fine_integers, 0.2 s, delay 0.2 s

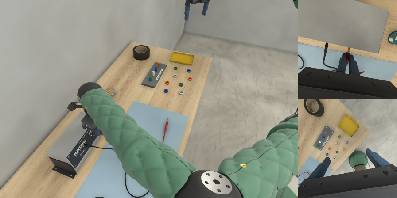R 793 127 339, 0 0 -100, 0 -100 0, 110. L 541 809 97, 3 2 -100, 60 -80 0, 10. Camera -4 910 795, 60 -38 -70, -52 -85 1
79337,12667,33938,31401,-7,-14,11000,54077,80896,9660,-29684,-9886,-563,1006

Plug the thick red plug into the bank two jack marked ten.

79343,12683,33925,31390,-17,-35,11000,55191,81747,9265,-29653,-9886,-633,0
